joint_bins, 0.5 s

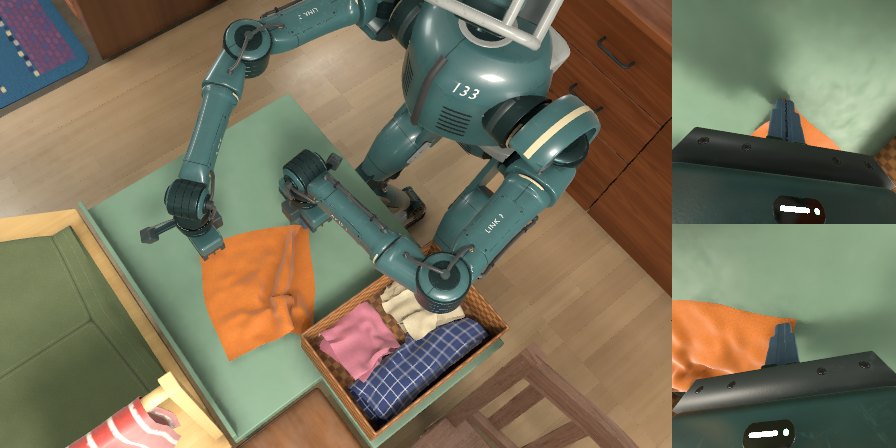R joints 93 9 -105 50 -79 81 40, 601 -83 19, 0 0 -100, -1 -100 0, 0. L joints 84 14 -90 97 85 -89 -97, 407 -12 20, -1 -1 -100, -1 100 -1, 1. Torso joints 248. Base. Camera 734 437 1212, -28 -31 -91, -79 61 4

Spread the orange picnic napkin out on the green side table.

126 128 127 127 127 126 128 0 126 128 127 128 126 130 128 0 128 128 128 128
